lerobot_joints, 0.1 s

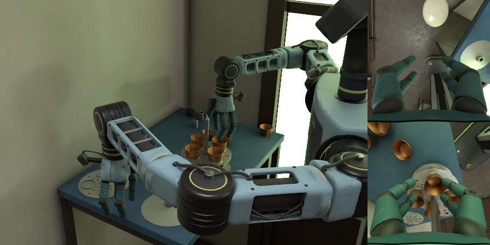R joints 58 93 -61 124 91 -82 -101, 378 -360 149, 7 6 -100, -69 73 0, 49, tips 19 -33 131, 19 32 131, -19 32 131, -19 -32 131. L joints 93 30 -86 76 -89 96 -44, 552 149 203, 0 0 -100, 0 -100 0, 49, tips 19 33 131, 19 -32 131, -19 -32 131, -19 32 131. Torso joints 690. Base. Camera 247 927 825, 17 -88 -45, -98 -19 0
{"right_j1.pos": 58.4, "right_j2.pos": 92.7, "right_j3.pos": -60.9, "right_j4.pos": 124.5, "right_j5.pos": 90.5, "right_j6.pos": -81.7, "right_j7.pos": -101.4, "right_grip.pos": 44, "right_thumb_x.pos": 18.6, "right_thumb_y.pos": -32.6, "right_thumb_z.pos": 130.6, "right_index_x.pos": 18.6, "right_index_y.pos": 32.3, "right_index_z.pos": 130.7, "right_middle_x.pos": -18.6, "right_middle_y.pos": 32.2, "right_middle_z.pos": 130.7, "right_ring_x.pos": -18.6, "right_ring_y.pos": -32.3, "right_ring_z.pos": 130.9, "left_j1.pos": 92.7, "left_j2.pos": 30.1, "left_j3.pos": -85.8, "left_j4.pos": 76.4, "left_j5.pos": -89.1, "left_j6.pos": 95.9, "left_j7.pos": -43.5, "left_grip.pos": 44, "left_thumb_x.pos": 18.6, "left_thumb_y.pos": 32.7, "left_thumb_z.pos": 131.3, "left_index_x.pos": 18.6, "left_index_y.pos": -32.2, "left_index_z.pos": 131.3, "left_middle_x.pos": -18.6, "left_middle_y.pos": -32.4, "left_middle_z.pos": 131.1, "left_ring_x.pos": -18.6, "left_ring_y.pos": 32.2, "left_ring_z.pos": 131.3, "t1.pos": 690.3, "forward.pos": 0.0, "left.pos": 0.0, "turn_left.pos": 0.0}

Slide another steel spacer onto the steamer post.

{"right_j1.pos": 60.2, "right_j2.pos": 83.3, "right_j3.pos": -58.8, "right_j4.pos": 109.7, "right_j5.pos": 84.6, "right_j6.pos": -97.6, "right_j7.pos": -115.9, "right_grip.pos": 44, "right_thumb_x.pos": 18.6, "right_thumb_y.pos": -32.4, "right_thumb_z.pos": 130.6, "right_index_x.pos": 18.6, "right_index_y.pos": 33.2, "right_index_z.pos": 130.8, "right_middle_x.pos": -18.6, "right_middle_y.pos": 33.0, "right_middle_z.pos": 130.7, "right_ring_x.pos": -18.6, "right_ring_y.pos": -32.3, "right_ring_z.pos": 130.9, "left_j1.pos": 92.7, "left_j2.pos": 30.0, "left_j3.pos": -85.8, "left_j4.pos": 76.2, "left_j5.pos": -89.1, "left_j6.pos": 95.9, "left_j7.pos": -43.6, "left_grip.pos": 44, "left_thumb_x.pos": 18.6, "left_thumb_y.pos": 32.1, "left_thumb_z.pos": 130.9, "left_index_x.pos": 18.6, "left_index_y.pos": -32.6, "left_index_z.pos": 131.4, "left_middle_x.pos": -18.6, "left_middle_y.pos": -32.6, "left_middle_z.pos": 131.4, "left_ring_x.pos": -18.6, "left_ring_y.pos": 32.6, "left_ring_z.pos": 131.4, "t1.pos": 690.3, "forward.pos": -0.2, "left.pos": -0.1, "turn_left.pos": 0.0}
